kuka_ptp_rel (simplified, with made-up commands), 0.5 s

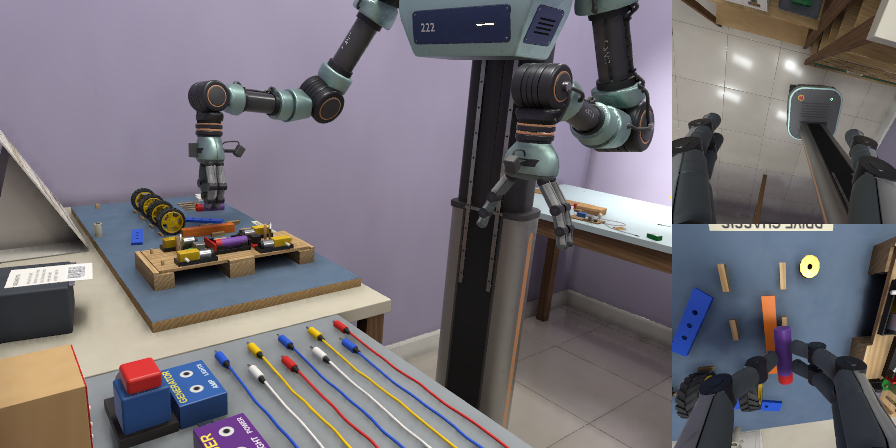R joints 8 28 87 33 -92 -81, 474 -388 99, 7 9 -99, 16 98 10, 11, tips 0 -14 145, 12 14 147, -12 14 146. L joints -28 8 137 7 -109 96, 257 253 147, 0 0 -100, 0 -100 0, 126, tips 0 75 145, 12 -74 147, -12 -74 147. Torso joints 934. Base. Camera 1082 641 379, -68 -69 -27, -72 69 4

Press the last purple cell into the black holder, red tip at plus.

R: PTP_REL {A1 6.00, A2 -16.37, A3 -0.64, A4 -13.90, A5 -2.99, A6 0.99}
R: GRIP(0.0)
L: PTP_REL {A1 -0.10, A2 0.00, A3 0.08, A4 -0.02, A5 0.04, A6 0.00}
